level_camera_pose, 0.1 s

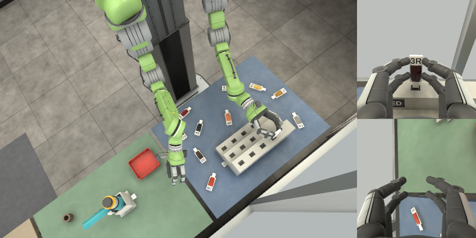R -161 1145 141, -8 67 -74, -41 65 64, 40, tips 18 -28 146, 18 28 147, -18 28 147, -18 -28 147. L 277 1065 318, 59 0 -81, -81 0 -59, 22, tips 18 18 146, 18 -20 146, -18 -20 146, -18 18 146. Base. Camera 1257, -12 93 35, 99 13 0
R460786285492567426459565564040t500500500i500500500m500500500r500500500 L569766329559500419419500441022t500500500i500500500m500500500r500500500 B500500500

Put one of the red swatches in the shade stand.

R460786285492567426459565564041i500501499m500500499r500499499 L569767329559500419419501441007t500483493i500525490m500525490r500476490
